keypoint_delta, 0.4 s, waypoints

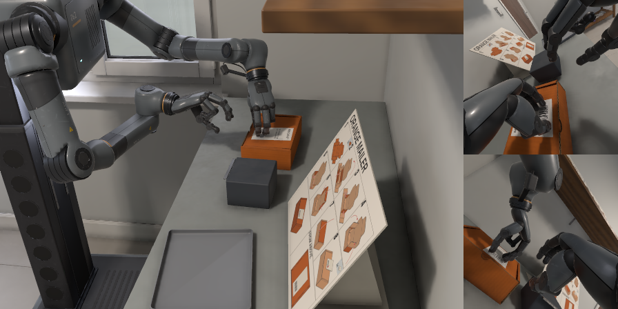R -61 644 1290, 69 66 -31, 66 -74 -12, 40, tips 17 18 124, 26 75 124, 6 75 125, -13 40 67. L 44 696 1345, 0 100 0, -23 0 97, 30, tips 17 -24 124, 26 -70 125, 6 -70 125, -13 -40 66. Base. Camera 778, -3 50 86, 100 5 0

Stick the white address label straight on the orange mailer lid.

R501500500503497500497504501t500500500i500500500m500500499r500500499 L502505500500500495498500504t499501500i500499500m500499500r500500500 B500500500
